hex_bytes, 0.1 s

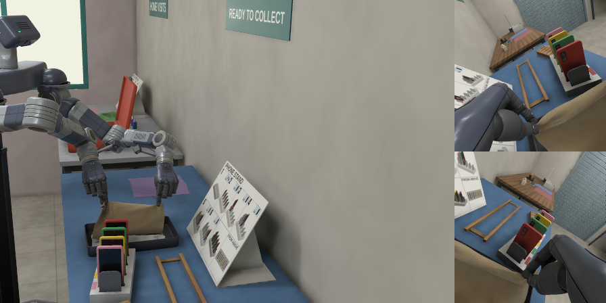R -389 652 1596, 22 97 -11, 32 -17 -93, 0, tips 6 45 123, 18 47 124, 6 45 65, -10 42 58, -22 41 53. L -215 676 1653, -11 97 -22, -31 17 93, 0, tips 13 -38 126, 17 -51 125, 6 -45 64, -10 -43 57, -22 -41 51. Base. Camera 820, 1 28 96, 100 -4 0

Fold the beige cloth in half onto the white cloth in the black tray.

7FE809819800800800FFF8008008008008008008008008008008008008008008007FF7F2812800800800FFC800800800800800800800800800800800800800800800800800800
